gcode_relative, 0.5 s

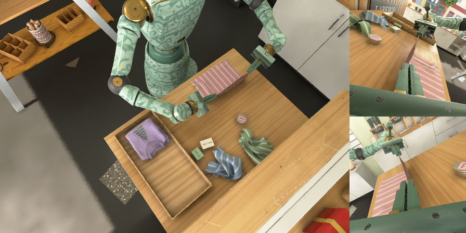R 582 -133 104, 10 97 -23, 97 -15 -21, 2. L 583 114 100, 11 -96 -24, -97 -16 19, 2. Base. Camera 815 -543 1011, -28 20 -94, 61 79 -1

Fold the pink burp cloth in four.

T1 G91 G1 X-19.9 Y0.2 Z4.5 A2.0 B-12.5 C8.1 S0.4
T2 G91 G1 X-19.8 Y-0.1 Z4.4 A-2.1 B-12.3 C-8.6 S1.6
